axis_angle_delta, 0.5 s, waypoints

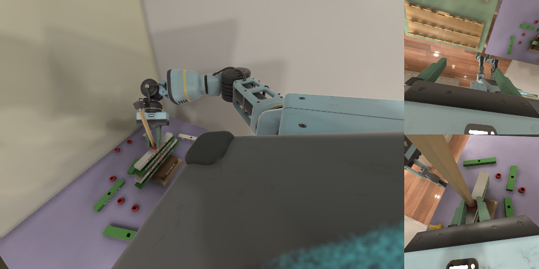R 474 -290 158, -35 63 -69, 88 48 0, 24. L 372 344 548, 0 0 -100, 0 -100 0, 110. Base. Head -63 45. Camera 153 -72 550, 32 -63 -71, -89 -46 0

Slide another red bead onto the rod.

right position: 0.0 0.0 -0.4; rotation: -0.79 -0.43 -0.44 0.1; gripper: 3.8
left position: 0.0 0.0 0.0
base: 0.0 0.0 0.0
